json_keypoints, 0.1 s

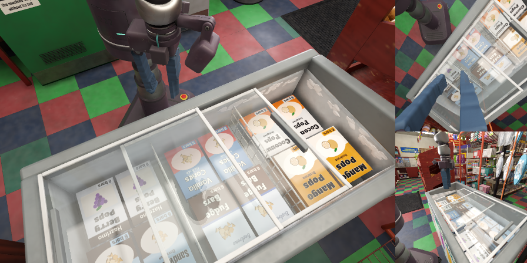R 399 328 1028, 1 1 -100, -9 100 1, 43. Camera 769 516 1540, -47 -15 -87, -30 95 0
{"arm": {"points": [397.0, 326.9, 1147.7, 401.4, 297.2, 1027.3, 396.0, 359.5, 1028.0]}}

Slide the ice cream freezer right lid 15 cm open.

{"arm": {"points": [436.5, 299.3, 1134.1, 447.1, 272.7, 1013.9, 437.4, 330.9, 1014.7]}}
